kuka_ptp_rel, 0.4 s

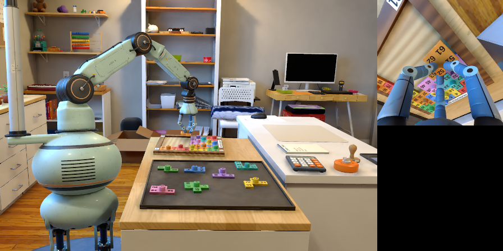R joints 67 50 76 12 52 20, 205 -563 784, 0 1 -100, -8 -100 -1, 16, tips 0 -14 146, 14 8 146, -15 9 146. Torso joints 191. Base. Camera -1521 -6 1197, 93 -30 -21, -30 -95 2

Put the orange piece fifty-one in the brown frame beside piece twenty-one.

PTP_REL {A1 -0.12, A2 0.71, A3 0.63, A4 1.16, A5 -1.26, A6 -0.27}
GRIP(1.4)
